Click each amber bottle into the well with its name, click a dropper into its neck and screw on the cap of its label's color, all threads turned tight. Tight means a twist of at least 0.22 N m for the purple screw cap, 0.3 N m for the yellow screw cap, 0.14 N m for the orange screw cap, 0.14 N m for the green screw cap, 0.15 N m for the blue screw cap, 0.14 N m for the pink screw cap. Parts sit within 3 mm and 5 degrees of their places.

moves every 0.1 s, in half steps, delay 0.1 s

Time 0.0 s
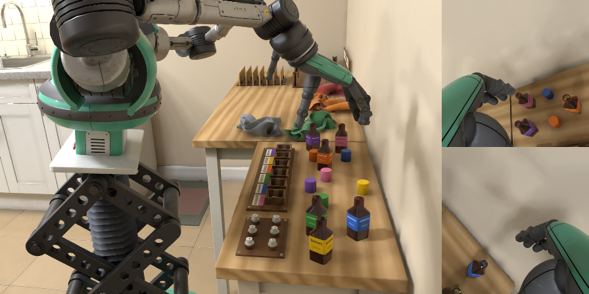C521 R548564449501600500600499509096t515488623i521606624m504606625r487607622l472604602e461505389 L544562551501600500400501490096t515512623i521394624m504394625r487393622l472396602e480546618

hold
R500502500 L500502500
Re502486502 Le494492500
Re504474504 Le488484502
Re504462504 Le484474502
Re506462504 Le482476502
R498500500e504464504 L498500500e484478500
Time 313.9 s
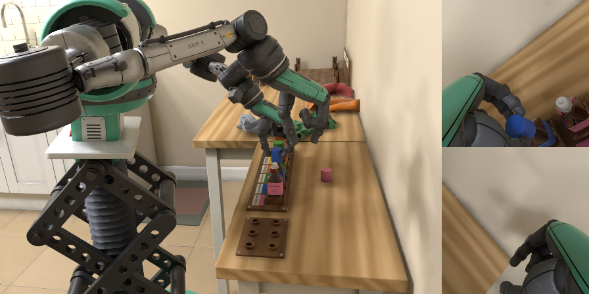C521 R533567435501600500600499509011t515529624i515565626m506544574r490540566l479539560e441527380 L529602507500600501403500525023t515474624i523435625m506435625r490459561l479460555e485560595

L498500500498584500500
L500500500498584500500
L500500500498584500500
L500500500498584500500
L500500500498582502500
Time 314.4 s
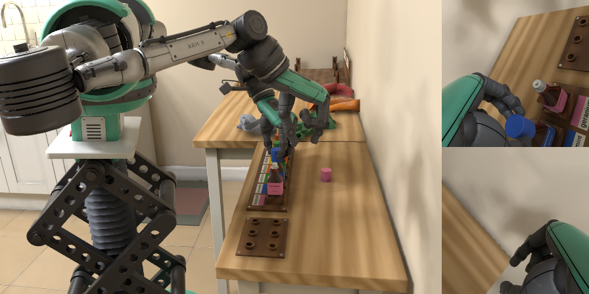C521 R533567435501600500600499509011t515529624i515565626m506544574r490540566l479539560e441527380 L529602507500600501444500583023t515473624i523435625m506435625r490459562l478460556e483553605

L500500500498582502500
L500500500498584500500
L500500500498584500500
L500500500500584500500
L500500500500584500500
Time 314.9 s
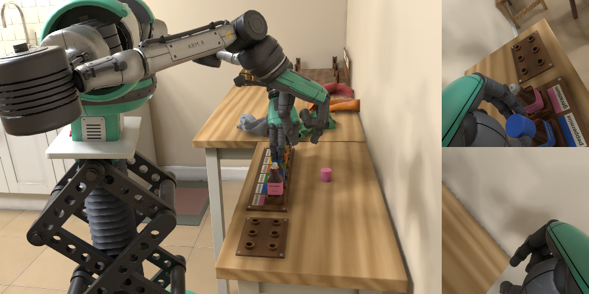C521 R533567435501600500600499509011t515529624i515565626m506544574r490540566l479539560e441527380 L529602507500600500511500599023t516473624i523435625m506435625r490459562l478460556e487550601

L500500500500584500500e535494435
L500500500500584500500
L500500500500584500500
L500500500500584500500
L500500500502574500500
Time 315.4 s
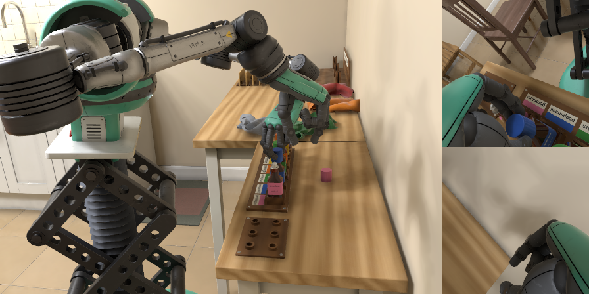C521 R533567435501600500600499509011t515529624i515565626m506544574r490540566l479539560e441527380 L529602507500600499574501568023t516473624i523435625m506435625r490459562l478460556e495550585

L500500500502562500500
L500500500502542500500t499499500i500501500m500501500
L500498500502522498500t499500500i500501500m499500500e508488480
Lt500501500i500499500m500499500
Lt500502500i500498500m500498500
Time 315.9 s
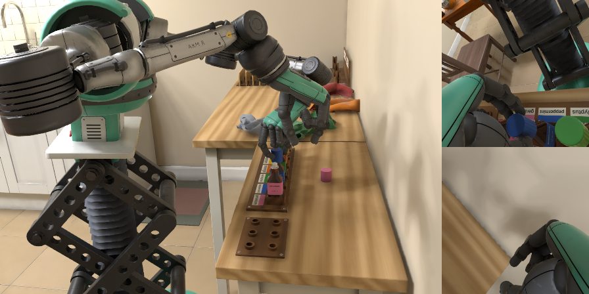C521 R533567435500600500600500509011t515529624i515565626m506544574r490540566l479539560e441527380 L529602507500600499594500535024t516474624i524434625m506435625r490459562l478460556e498547573

Lt500502500i500497500m501497500
Lt500503500i500497500m500497500
L500500500500502500500t500504500i500495500m500494500r500500502l500500501
Lt499503500l500501502
Li500497500l501501503
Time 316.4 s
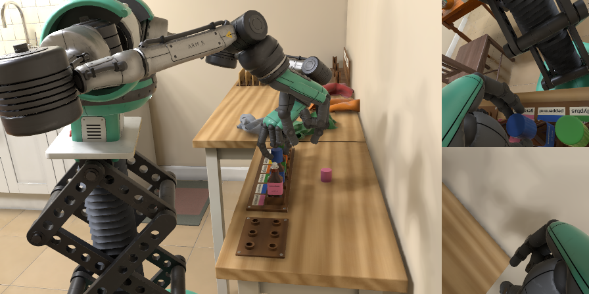C521 R533567435501600500600499509011t515529624i515565626m506544574r490540566l479539560e441527380 L529602507500600499594500534033t516478624i524429625m506429625r490459562l478460557e498547573

L498500502502496500500r500500502
L498498502502480500500
L500498502500462500500r500500502
L500496502500438500500r500501501
L500496502500418500500e476512579
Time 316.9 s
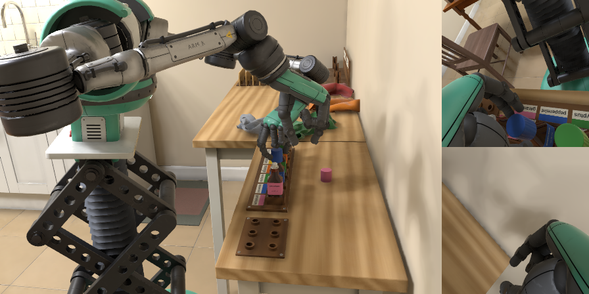C521 R533567435500600500600499509011t515529624i515565626m506544574r490540566l479539560e441527380 L529602507500600500587500550037t515479624i524427625m506427625r491459565l479461559e498548576

L500496502500402500500
L500498502500392500500
L498498502498388500500e458500591
L498498500498388498500
L498498500498392498500
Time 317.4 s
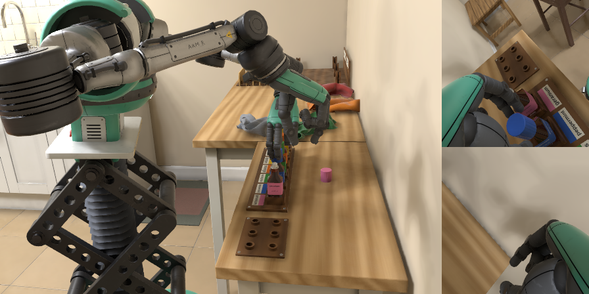C521 R533567435500600500600500509011t515529624i515565626m506544574r490540566l479539560e441527380 L529601508500600501518499598037t515479624i524427625m506427625r491460566l479461559e490550596

L498498498498394500500e463524539
L498498498500394500500e464550517
L498500498500392498500
L502500498502392498500
L502500498502390498500t500498500i500502500m500502500
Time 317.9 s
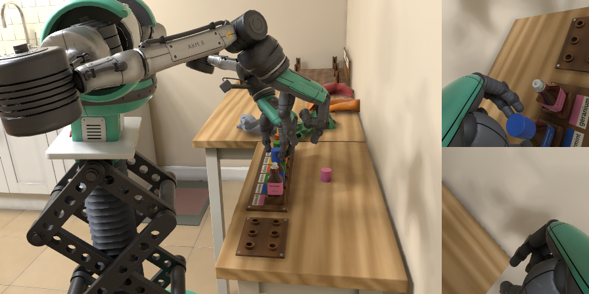C521 R533567435500600500600500509011t515529624i515565626m506544574r490540566l479539560e441527380 L529601507499600500432500574037t515479624i524427625m506427625r491460566l479461559e481556605

L502500498502394498500t500495500i500505500m500505500
L502502498502400498500i500505500
L502502500502418498500t500496500i500505500m500505500
L502502500504438498500t500496500i500505500m500505500e515518444
L500502500504464498500t500496500i500505500m500505500
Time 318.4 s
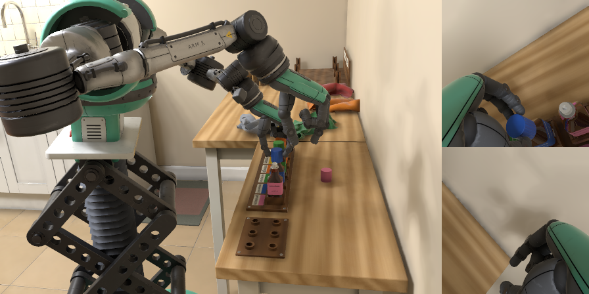C521 R533567435500600500600500509011t515529624i515565626m506544574r490540566l479539560e441527380 L529602507500600499400500501026t515474624i524433625m506433625r491460566l479461559e483566592

Lt500501500i500505500m500505500
Lt501498499i500501499m500501499
Lt501497499r500500499l500500499
L498500500500502502500
Lr499499498l500500498
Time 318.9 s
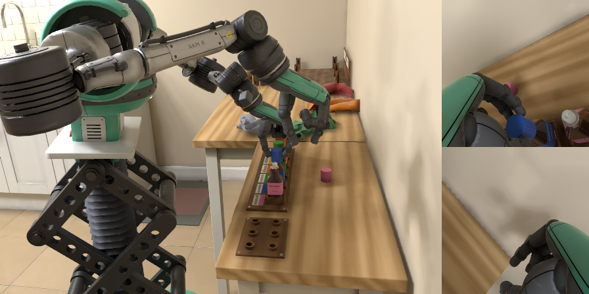C521 R533567435500600500600500509011t515529624i515565626m506544574r490540566l479539560e441527380 L529602507500600500400500491024t514474624i524435625m506435625r491460565l479461559e485566588

L500500500500516500500m500502500
L500500500500532500500
L500500502500554500500
L500500500498568500500
L500500500498578500500e487468558
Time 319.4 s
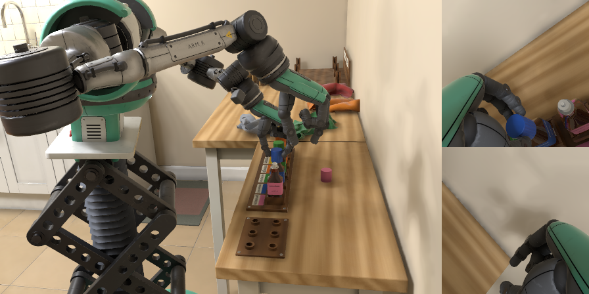C521 R533567435501600500600499509011t515529624i515565626m506544574r490540566l479539560e441527380 L529602507500600501402500517023t515474624i524435625m506435625r490459564l479461557e483565593

L500500500498582500500
L498500500498584500500
L498500500498584500500
L500500500498582500500
L500500500498582502500
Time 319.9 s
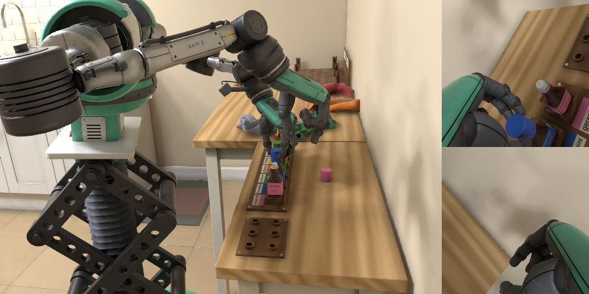C521 R533567435501600500600499509011t515529624i515565626m506544574r490540566l479539560e441527380 L529602507500600501436500577023t515474624i524435625m506435626r490459564l479461557e481557604

L500500500498582502500
L500500500498584500500
L498500500498584500500
L498500500500584500500
L498500500500584500500
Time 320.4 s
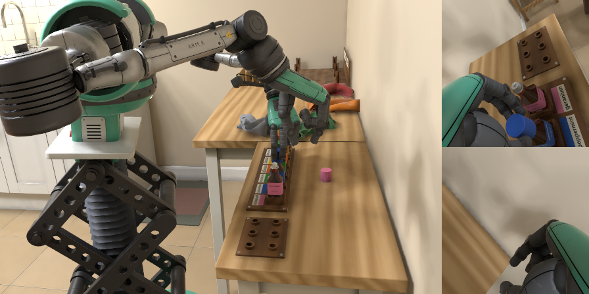C521 R533567435501600500600499509011t515529624i515565626m506544574r490540566l479539560e441527380 L529602507500600500502500600023t516474624i524435625m506435626r490459564l479461557e485553602

L500500500500584500500
L500500500500582500500
L500500500500582500500
L498500500500582500500e532482427
L498500500500580500500
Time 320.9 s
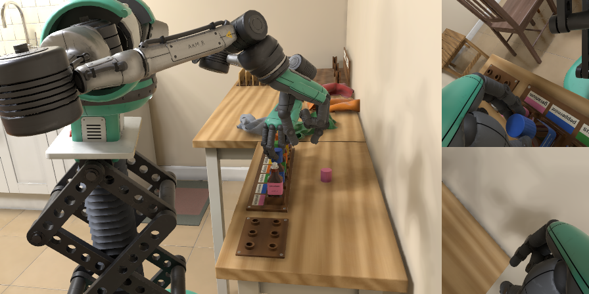C521 R533567435501600500600499509011t515529624i515565626m506544574r490540566l479539560e441527380 L529602507500600500567500574023t516474624i524435625m506435626r490459564l479461557e493553587

L500500500500570500500
L500500500500556500500t499498500i500501500
L500500500502534500500t499499500m500501500
L500500500502514500500t500501500i500499500m500499500
L500500502500504500500
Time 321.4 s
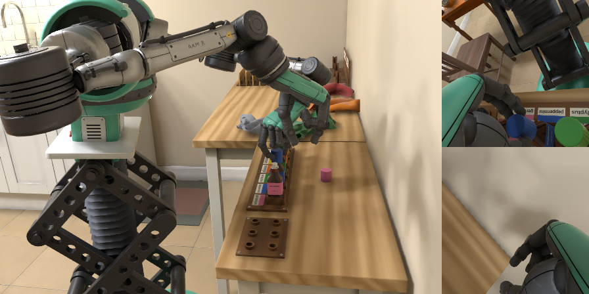C521 R533567435500600500600500509011t515529624i515565626m506544574r490540566l479539560e441527380 L529602507500600500594500535024t516474624i524435625m506435626r490459564l479461557e498549573

Lt500502500i500498500m500497500
Lt500503500i500497500m500497500
Lt500505500i500495500m500494500
Lt500503500i500495500m500494500r500500501l500500501
Li500496500r500500502l500500502
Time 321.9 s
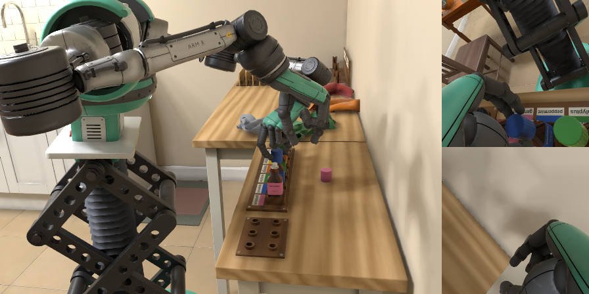C521 R533567435500600500600500509011t515529624i515565626m506544574r490540566l479539560e441527380 L529602507500600500594500534033t516478624i524430625m506430626r490459564l479461557e498549572

hold
L500498500500494500500
L500498500500476500500
L500496500500454500500e493504542
L500498502502430500500
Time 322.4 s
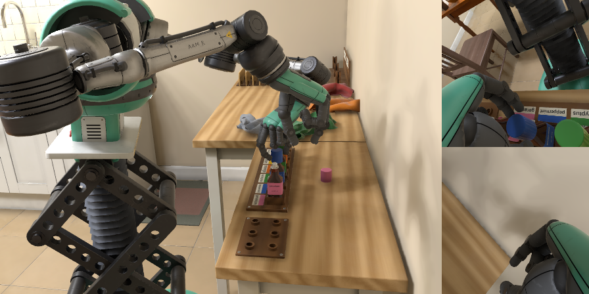C521 R533567435500600500600500509011t515529624i515565626m506544574r490540566l479539560e441527380 L529602507500600500590500544037t515479624i524427625m506427626r490459565l478461559e497550574

L500496502502412500500
L500498502500398500500
L500496502498392498500e456510595
L498498502498390498500
L498498500500390498500
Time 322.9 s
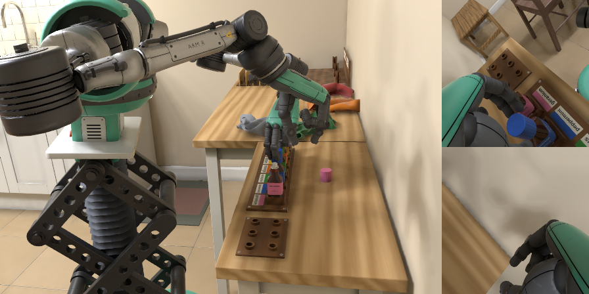C521 R533567435501600500600499509011t515529624i515565626m506544574r490540566l479539560e441527380 L529601507500600501531499595037t515479624i524427625m506427626r490459565l478461559e490553593

L498500498500390500500e461506555
L498498498498392500500e465522535
L498498498498394498500
L500500498500394498500r500501501
L502500498502392498500
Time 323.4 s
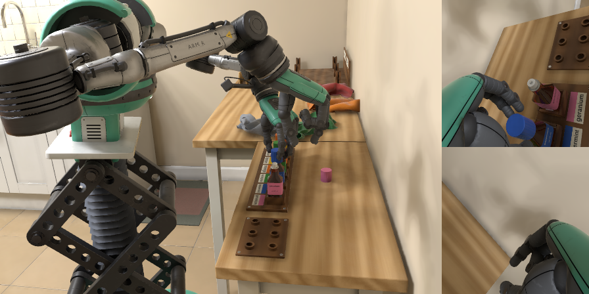C521 R533567435500600500600500509011t515529624i515565626m506544574r490540566l479539560e441527380 L529601507499600500442499582037t515479624i524427625m506427626r490459565l478461559e482555605

L502500498502390498500t500496500i500502500m500504499
L502500498502394498500t500495500i500504500m500506499
L502502498502406498500m500505500
L502502500502424498500t499496500i500504500m500504500
L500502500504444498500t499496500i500504500m500504500e513516450
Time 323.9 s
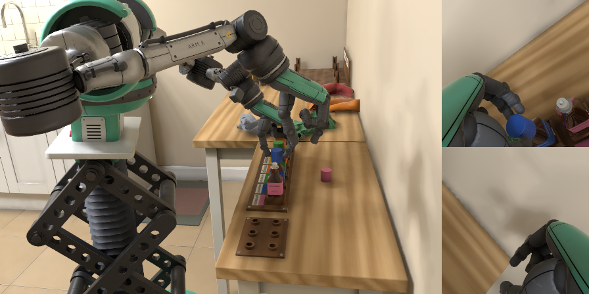C521 R533567435501600500600500509011t515529624i515565626m506544574r490540566l479539560e441527380 L529602507499600499400499509028t516475624i524431625m506432625r490460566l478461559e482565594

L500500502504470498500i500504500m500505500
Lt500501500i500504500m500502500
Li500504500m500499500
Lt501497499i499500500m500502499
L500500500500502500500t501495499r500499498l501500499
L500500500500506500500
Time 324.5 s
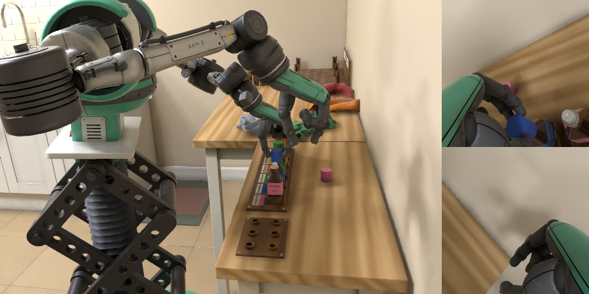C521 R533567435500600500600500509011t515529624i515565626m506544574r490540566l479539560e441527380 L529602507500600500400500490024t514475624i524436625m506434625r490460566l478461559e484567588

L500500500500520500500r500499498l500500498
L500500500500538500500r500500498l500500499
L500500500500558502500t500497500i500501500
L500500500498572502500
L500500500498580500500e487466558
